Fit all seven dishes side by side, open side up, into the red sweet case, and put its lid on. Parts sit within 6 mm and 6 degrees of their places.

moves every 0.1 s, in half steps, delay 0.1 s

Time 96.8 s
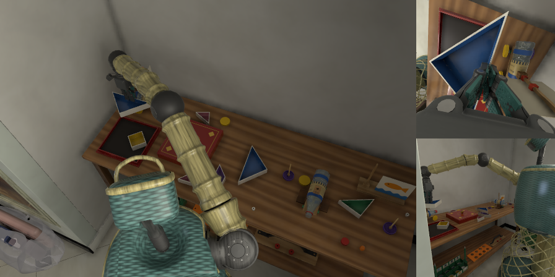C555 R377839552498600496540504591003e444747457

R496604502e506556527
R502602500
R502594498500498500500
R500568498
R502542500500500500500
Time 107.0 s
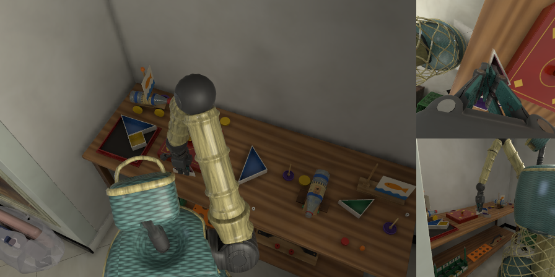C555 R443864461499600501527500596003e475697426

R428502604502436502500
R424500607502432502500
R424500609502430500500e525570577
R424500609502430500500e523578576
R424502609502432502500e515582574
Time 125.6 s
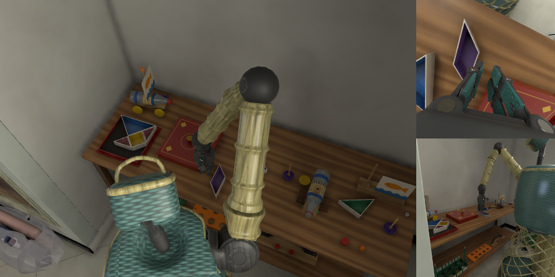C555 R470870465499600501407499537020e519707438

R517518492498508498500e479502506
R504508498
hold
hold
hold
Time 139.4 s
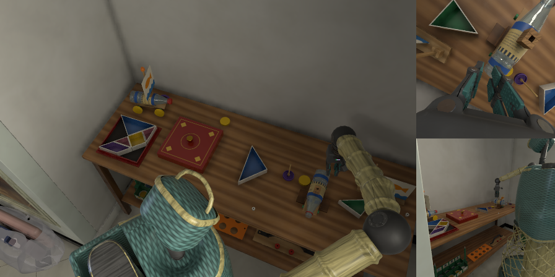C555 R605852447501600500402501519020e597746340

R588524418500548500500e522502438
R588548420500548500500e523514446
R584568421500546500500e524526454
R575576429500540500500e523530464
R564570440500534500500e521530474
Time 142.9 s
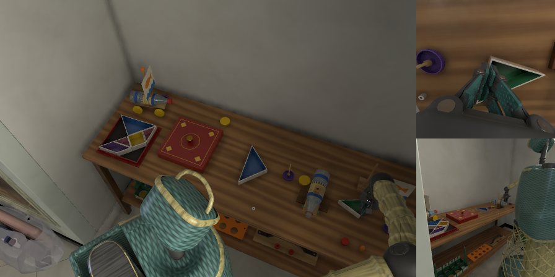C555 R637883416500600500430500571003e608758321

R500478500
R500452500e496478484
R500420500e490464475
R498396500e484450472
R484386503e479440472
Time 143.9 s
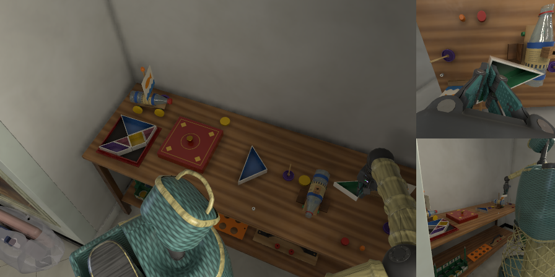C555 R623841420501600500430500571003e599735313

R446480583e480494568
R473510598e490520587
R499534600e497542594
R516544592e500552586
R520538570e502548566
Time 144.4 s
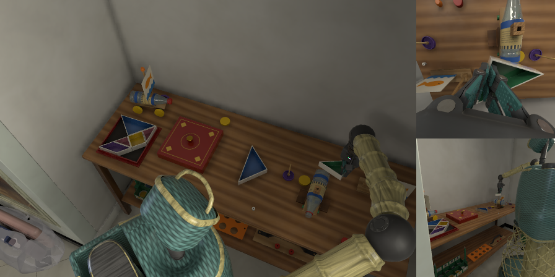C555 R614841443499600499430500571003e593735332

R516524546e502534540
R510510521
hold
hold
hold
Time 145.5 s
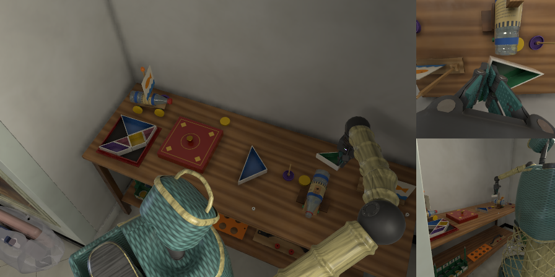C555 R613845457500600500428500569003e593743347

B500500543
B500500550
B500500556
R498498502 B500500561
B500500566
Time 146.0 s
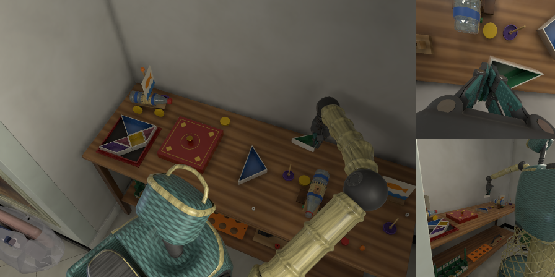C555 R592846480500600500418500558003e588743372

B500500571
B500500575
B500500578
R498498500 B500500581
B500500582
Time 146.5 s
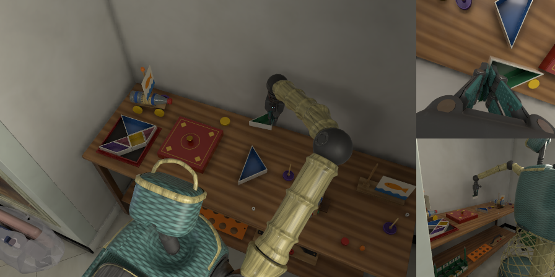C555 R542846517500600500405500531003e571743410

B500500582
B500500582
B500500582
B500500580
B500500577
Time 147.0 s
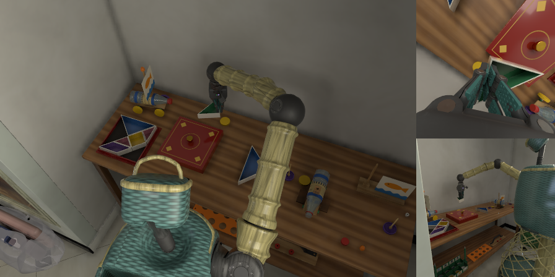C555 R479846538500600500400500500003e540743445

B500500573
B500500568
B500500564
R502498500 B500500559
B500500553
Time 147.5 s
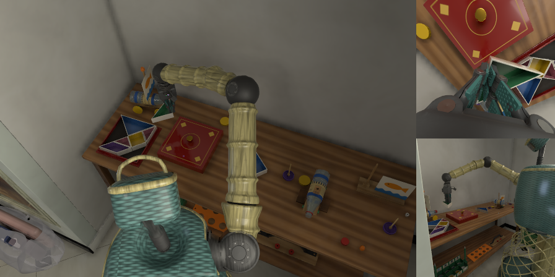C555 R427846541500600500403500476003e506743467

B500500546
R502498498 B500500539
B500500531
R502498500 B500500523
R502498500 B500500516
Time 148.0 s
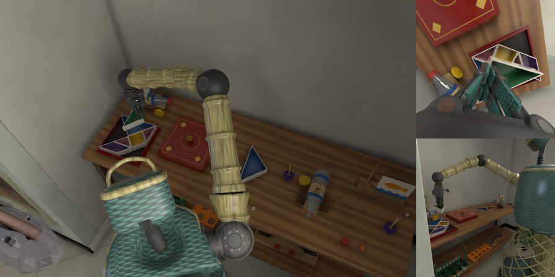C555 R388846534500600500409500458003e483743475

R504498500 B500500508
hold
hold
hold
hold
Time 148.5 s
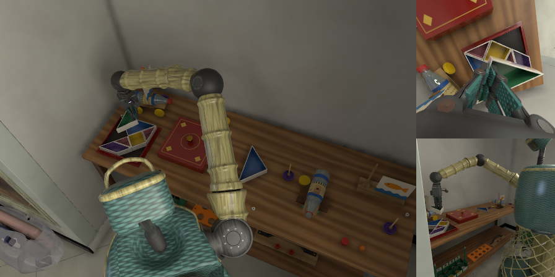C555 R382845532500600500411500455003e479743476

R501498488500508500500
R502500476500518500500
R502510454500534502500
R502524432500550502500e498464480
R504550410500564502500e486460475
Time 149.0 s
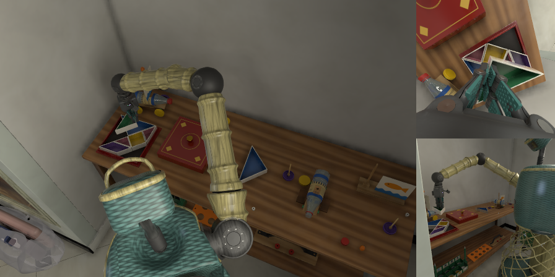C555 R383847527499600500405499469003e479739474

R505568400500574502500e471460471
R505578406500570502500
R503576422498558502500
R503558446498540502500
R503536468500524502500
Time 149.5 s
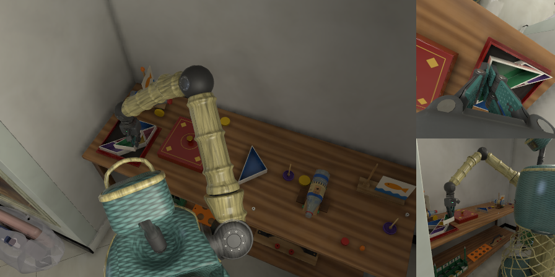C555 R384863504498600501403498524003e470730467

R501514486500512502500
R500502496500504500500
hold
R498498500
hold
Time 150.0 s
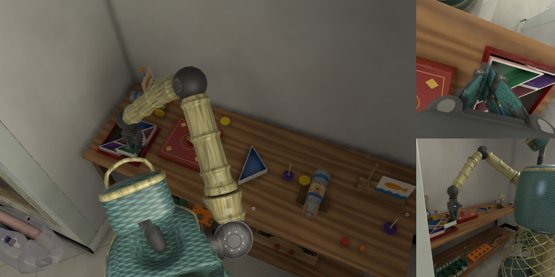C555 R384870499497600501408497540003e466729465

hold
hold
R502498500
hold
R500504498502500502500
R498508498502500504500e505506507
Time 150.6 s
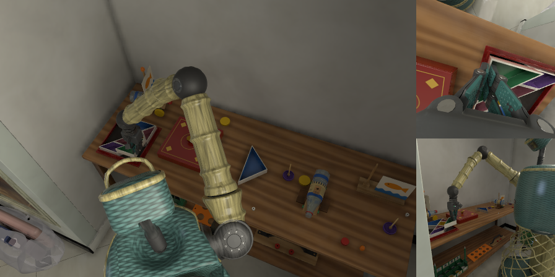C555 R384870498497600501408497540003e466729465

R498510498
R500510498
R500510498
R498510500
R500510502
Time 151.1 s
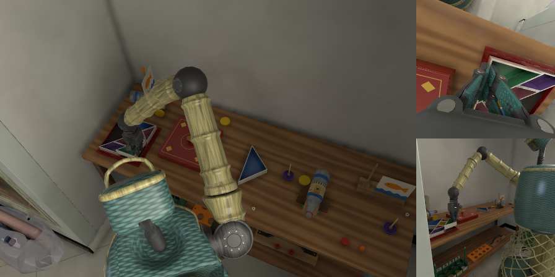C555 R384873498496600501408495540003e466730466

R500510504
R498508504
R498508502
R500510502
R500510502
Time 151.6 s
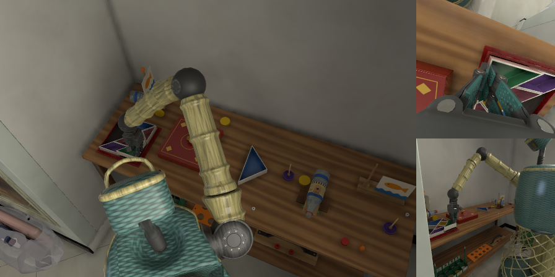C555 R384875499496600501408496540003e464732467

R500510500
R500510498
R500510498
R500512500
R500514500
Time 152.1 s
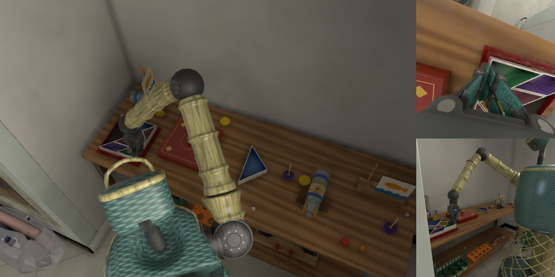C555 R384878499496600502408495540003e463733468

R502510498
R500506498
R502504498500500500500
hold
hold
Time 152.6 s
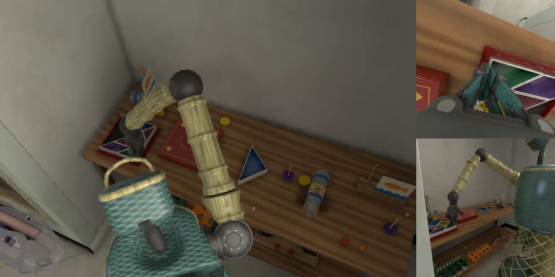C555 R384881499495600502408495540003e462735468

hold
R500498500500500500500
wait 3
R500500498500500500514
hold
hold
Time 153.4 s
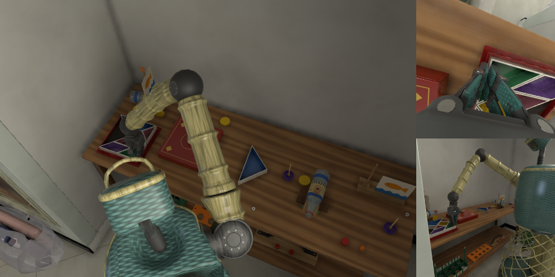C555 R384881499495600501408495540013e462735468

R500498500
R500490500
R500466500
R504446498
R516438496e538462485
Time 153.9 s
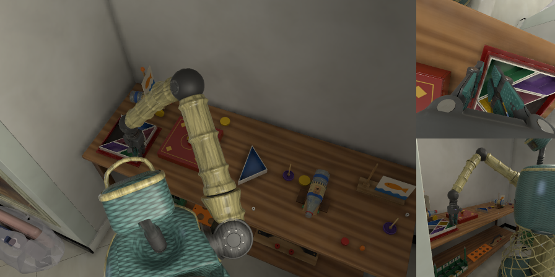C555 R384876499495600502408495540020e463733467

R537446495e549464487
R565472492500498498500e555468489
R592494486
R614500482
R628500480498500498500e590470486
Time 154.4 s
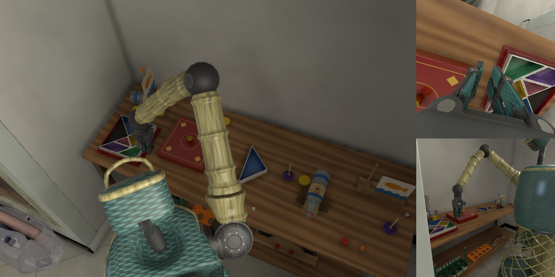C555 R397868497496600502408495539020e476723464

R635498478e596474485
R634500480498498498500e594474481
R632500480e593476476
R635500478e593480472
R635500478e595482469
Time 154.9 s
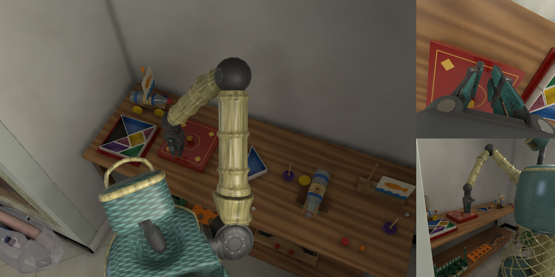C555 R437868491496600501407496538020e501715458

R634500480498498496500e595486467
R634500480e598490463
R634500480e600492459
R634500480e599494453
R636500481500500496500e599498449
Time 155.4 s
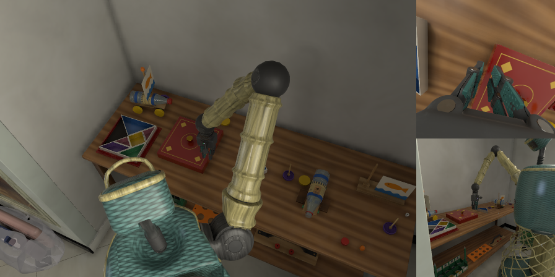C555 R474868486497600501407497537020e529712449

R634500480e600502443
R626504482498498496500e590506444
R612514484e570512458
R589524488e546512476
R559528493500500496500e520510496
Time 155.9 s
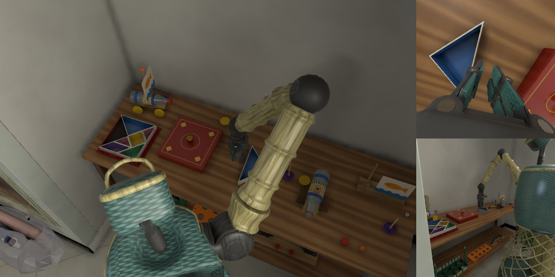C555 R507870481498600500407498536020e556714434

R532524497e503508506
R514512501
hold
hold
R500498500
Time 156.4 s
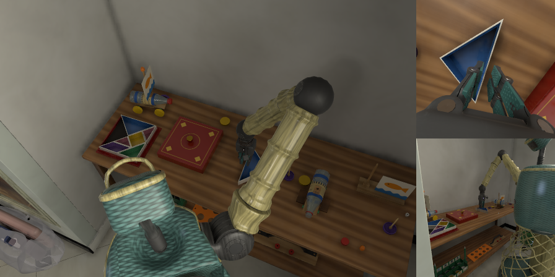C555 R513875480499600500407499536020e560716434

hold
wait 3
R496500500
hold
R498498500
hold
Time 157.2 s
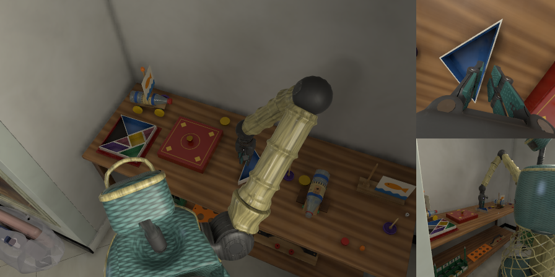C555 R513875480499600500407499536020e559715434

hold
R500514500
R500528500
R500534498
R500532498e489516527
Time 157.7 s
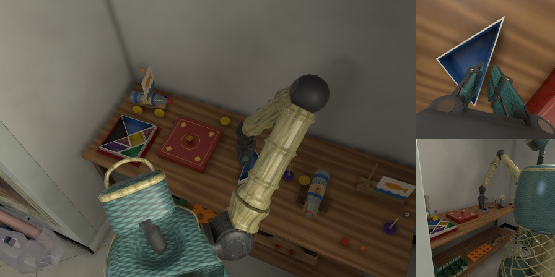C555 R513877480500600500407499536020e557717437

R500524498
R498516500
R498508500
hold
hold
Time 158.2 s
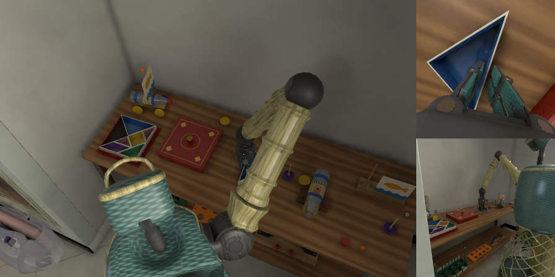C555 R513884480499600500407499536020e555719442

R500500498500500500480
hold
hold
hold
hold
hold
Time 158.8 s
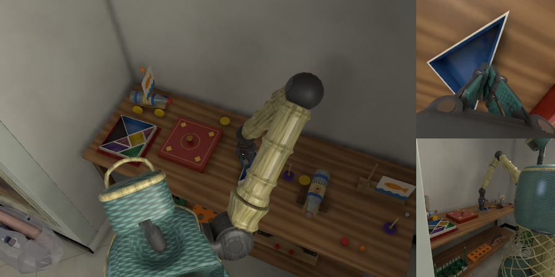C555 R513884480499600500407499536003e555719442

R498476500
R500448500
R500414500e545468426
R496394500e549466410
R487406505e529470430
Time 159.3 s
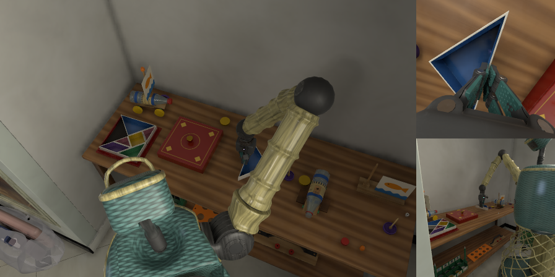C555 R513873480499600501407499536003e560715433

R473434510
R446466519
R423490527e446492545
R400500535e426498565
R384500539500500500500e411500570
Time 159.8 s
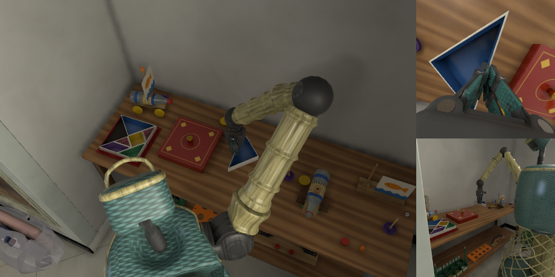C555 R502858484500600500407500536003e557709428

R376498541e405502570
R374496540500500500500e406506564
R376496543e404510559
R376498543500502500500e404514555
R376498543e405516549
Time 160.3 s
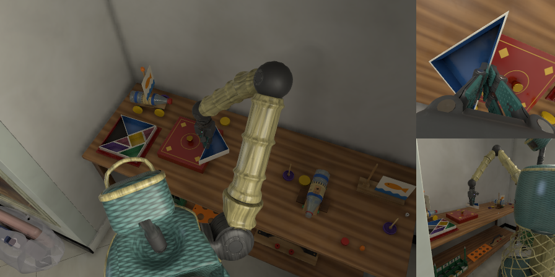C555 R470858495501600499407501536003e531710446

R376500541e405520545
R376498541502500500500e408524544
R376498543e408526540
R376498543e406530535
R376498543500502500500e407534533
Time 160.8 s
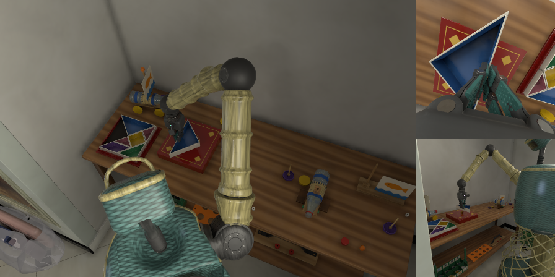C555 R432858507502600499407502537003e505715458

R376498543e407536530
R376498543e407540528
R376498543502500500500e407544524
R376498543e408548522
R376498541e406552517
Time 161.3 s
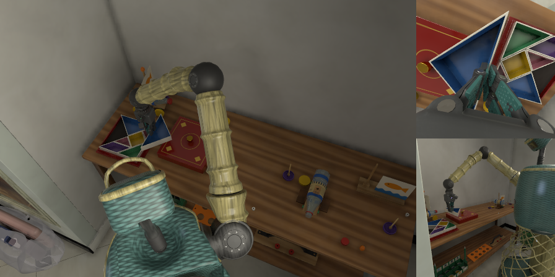C555 R402858517502600499408502538003e479726466

R376498541500502500500e404556513
R378498543e403562511
R378500543502500498500e403568509
R378508543
R380520541
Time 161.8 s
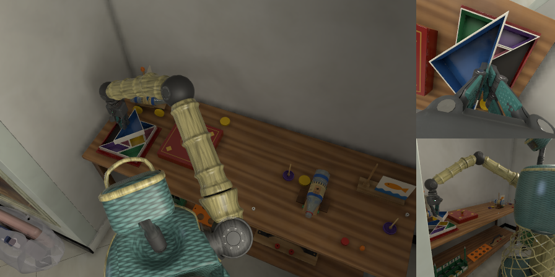C555 R364858529504600498408504538003e453743470

R392538536502502500500
R413550530
R440542523
R464526515
R485510507
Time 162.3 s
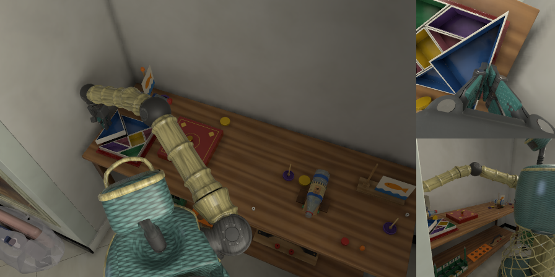C555 R341869537504600498408504539003e429768469

hold
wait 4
R502498500
hold
R502498500
hold
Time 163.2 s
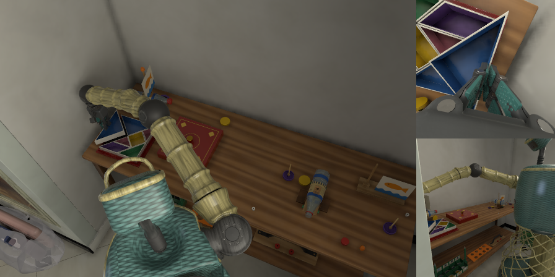C555 R340870537503600499408504539003e427771469

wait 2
R502500500
R502504500
R502508502498500498500e504516504
R502508502e504518504
R502510500e502510502
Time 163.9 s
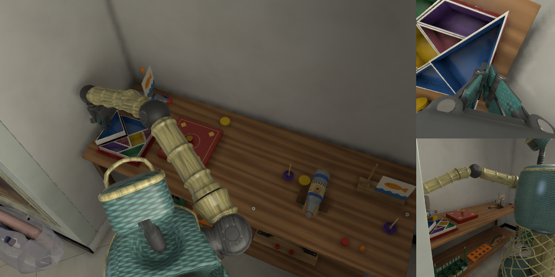C555 R340871538504600498408504539003e427772469

R500510498e500508500
R500508498e498506500
R502510498e500504500
R504508498e502500500
R504508496e502498500
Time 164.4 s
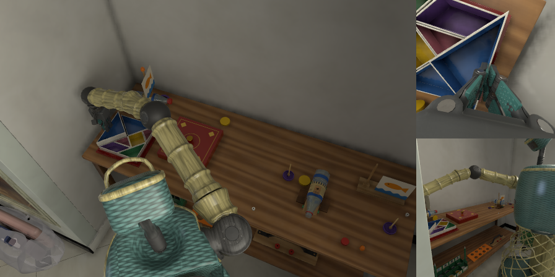C555 R341874538504600498408505539003e428775470

R502508496
R502508498
R502508498
R502508498
R500508498
